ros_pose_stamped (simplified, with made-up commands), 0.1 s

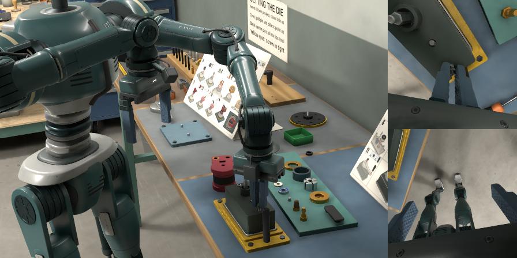R 392 -140 326, 0 0 -100, 0 -100 0, 110. L 553 44 94, 0 0 -100, 100 3 0, 9. Base. Camera 1181 -1083 832, -53 75 -39, 83 56 -6
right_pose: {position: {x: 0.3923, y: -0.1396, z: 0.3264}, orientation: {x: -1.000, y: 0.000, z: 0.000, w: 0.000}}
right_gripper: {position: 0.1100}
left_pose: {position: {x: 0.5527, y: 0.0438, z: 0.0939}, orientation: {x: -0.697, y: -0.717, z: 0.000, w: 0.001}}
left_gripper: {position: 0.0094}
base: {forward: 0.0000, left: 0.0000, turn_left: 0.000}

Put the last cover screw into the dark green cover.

right_pose: {position: {x: 0.3923, y: -0.1395, z: 0.3264}, orientation: {x: -1.000, y: 0.000, z: 0.000, w: 0.000}}
left_pose: {position: {x: 0.5526, y: 0.0448, z: 0.0922}, orientation: {x: -0.698, y: -0.716, z: 0.000, w: 0.002}}
left_gripper: {position: 0.0003}
